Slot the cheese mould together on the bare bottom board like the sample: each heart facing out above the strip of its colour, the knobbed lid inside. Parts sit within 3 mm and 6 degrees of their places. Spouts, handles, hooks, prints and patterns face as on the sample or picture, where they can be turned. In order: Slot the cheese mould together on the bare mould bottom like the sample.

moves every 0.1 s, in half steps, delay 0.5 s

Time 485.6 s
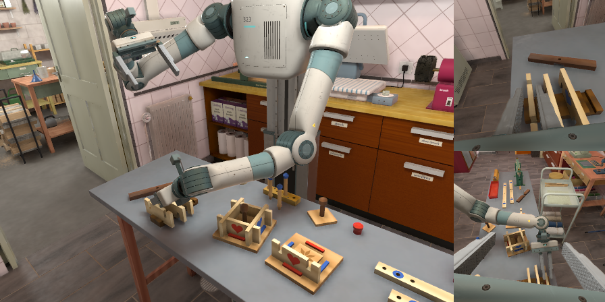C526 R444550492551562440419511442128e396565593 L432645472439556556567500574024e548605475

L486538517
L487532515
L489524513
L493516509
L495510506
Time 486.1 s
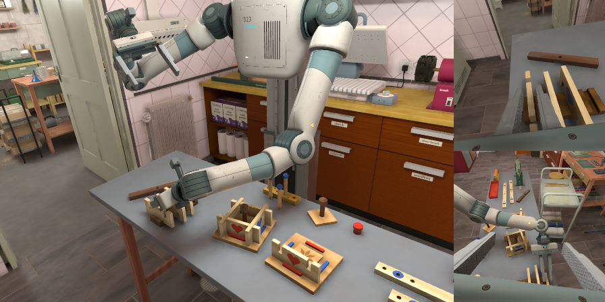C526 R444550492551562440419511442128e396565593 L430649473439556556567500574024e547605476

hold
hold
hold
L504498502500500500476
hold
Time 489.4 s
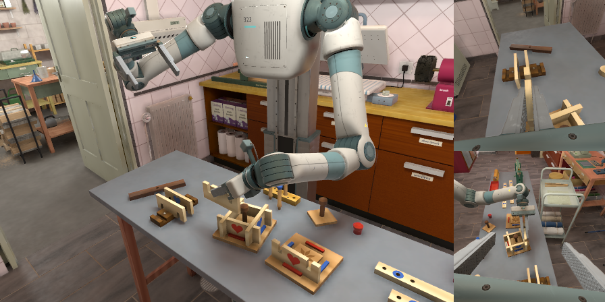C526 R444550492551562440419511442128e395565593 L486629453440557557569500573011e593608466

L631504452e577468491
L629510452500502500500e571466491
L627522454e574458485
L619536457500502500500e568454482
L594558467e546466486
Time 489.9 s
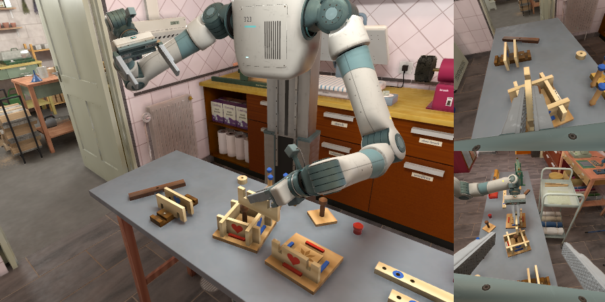C526 R444550492551562440419511442128e396565593 L513629443441556557570500572011e612604464

L564574478e515488493
L533580491
L514574497
L504556502
L502538502
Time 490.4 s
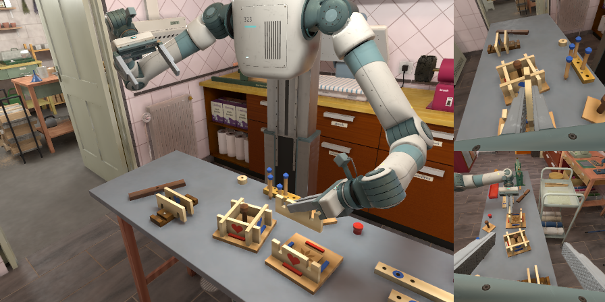C526 R444550492551562440419511442128e396565593 L540633433441556558570500571011e629596463

L500520502
hold
hold
hold
hold
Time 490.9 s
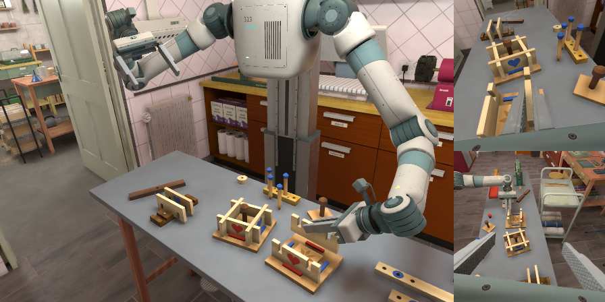C526 R444550491551562440419511442128e396565593 L548648429441556559571500571011e630596463

hold
hold
L498498502
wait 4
L502500502
L502504502
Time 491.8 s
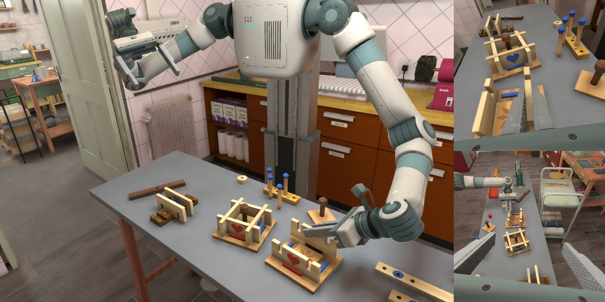C526 R444550492551562440419511442128e396565593 L548650429441556558571500571011e629596463

L502508502
L500512502
L500512502
L500512502
L502512502
L502512502
L502510502
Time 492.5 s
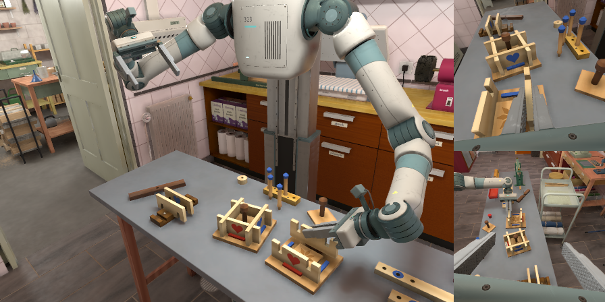C526 R444550492551562440419511442128e396565593 L548651429441556558571500571011e628596463

L502506500
L500502500
hold
hold
L500500502500500500513
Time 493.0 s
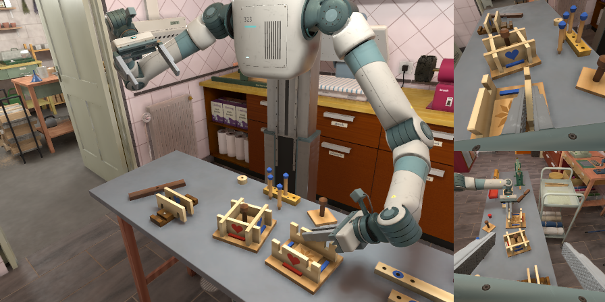C526 R444550492551562440419511442128e396565593 L548655430441556558571500571011e627597463

L500498502
hold
hold
hold
hold
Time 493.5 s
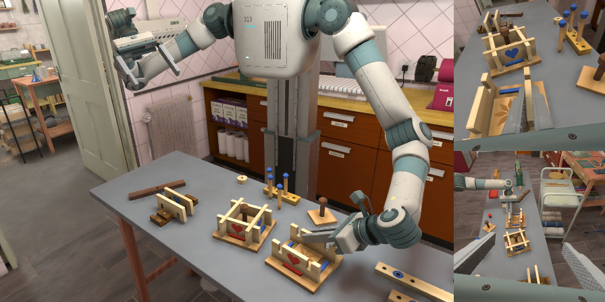C526 R444550492551562440419511442128e396565593 L548655429442556558571500571011e627597463

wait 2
L500488502
L500476504
L500456504
L495440506
L477426512500498500500e510496501
L452422522500494500500
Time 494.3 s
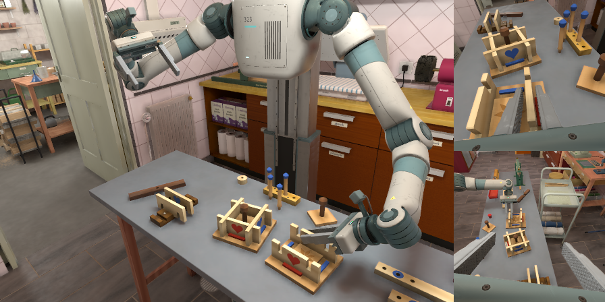C526 R444550492551562440419511442128e396565593 L547655429441556558571500571024e627597463

L420432535500486500500
L398448543500476500500
L383466547500466502500
L381480545500458502500e476550564
L385490543500454502500e471554574
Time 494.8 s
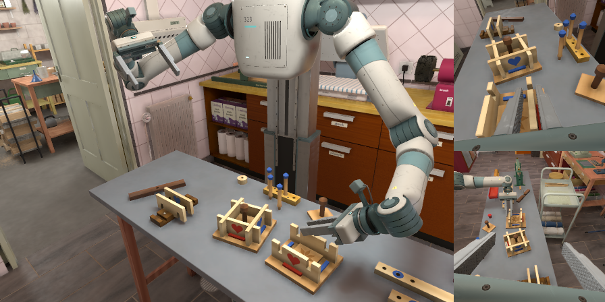C526 R445550492551562440419511442128e396565593 L545645430441557558570500571024e630596463

L388494542502452502500
L386496541500454502500
L381496543500456502500
L377496549500466500500e424550563
L376498553500476500500e411546552
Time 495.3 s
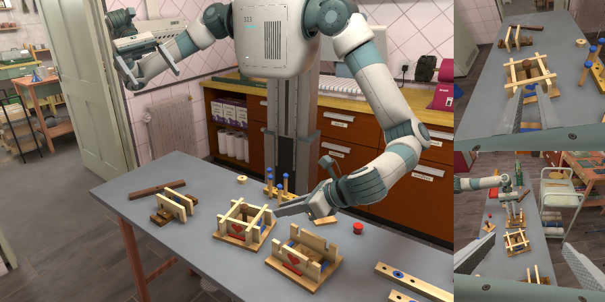C526 R444550492551562440419511442128e396565593 L524636439431557544554500584024e627603473

L376498557500492500500e399536527
L380498559500508500500e395524502
L382496561500522500500
L385498563500534500500
L389498564498542500500
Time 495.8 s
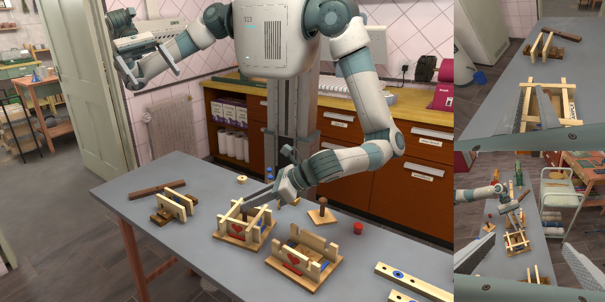C526 R444550492551562440419511442128e396565593 L499636448421557522527500596024e615614487

L393500564498546500500e379484446
L394502562500544500500e372480454
L394504562500542500500e367476463
L400512559500534500500e378474474
L409518552498526500500e393476488
